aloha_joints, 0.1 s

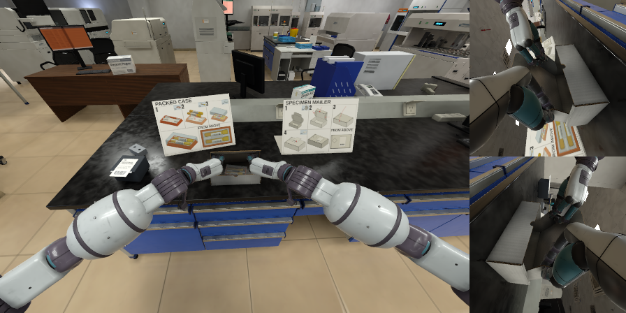R joints 45 52 -41 122 16 -27 -26, 714 -156 122, 90 -7 -44, 16 97 18, 0, tips 21 44 152, 30 60 153, 6 65 153. L joints 54 44 -51 120 14 -33 -26, 721 47 125, 89 0 -45, -9 98 -17, 0, tips 21 -45 153, 29 -60 154, 6 -69 152. Torso joints 482. Base. Camera 198 -7 623, 74 -6 -67, -9 -100 0
[0.944, 0.760, -0.891, 2.099, 0.239, -0.584, -0.455, 0.00, 0.021, -0.045, 0.153, 0.029, -0.060, 0.154, 0.006, -0.069, 0.152, 0.779, 0.916, -0.716, 2.131, 0.271, -0.477, -0.455, 0.00, 0.021, 0.044, 0.152, 0.030, 0.060, 0.153, 0.006, 0.065, 0.153, 0.482, 0.000, 0.000, 0.000]

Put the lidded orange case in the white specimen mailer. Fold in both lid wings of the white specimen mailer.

[0.800, 0.725, -0.828, 2.072, 0.010, -0.432, -0.481, 0.00, 0.030, -0.072, 0.141, 0.029, -0.038, 0.143, 0.006, -0.068, 0.152, 0.623, 0.853, -0.628, 2.098, 0.045, -0.329, -0.489, 0.00, 0.028, 0.069, 0.142, 0.029, 0.043, 0.144, 0.006, 0.061, 0.151, 0.482, 0.000, 0.000, 0.000]
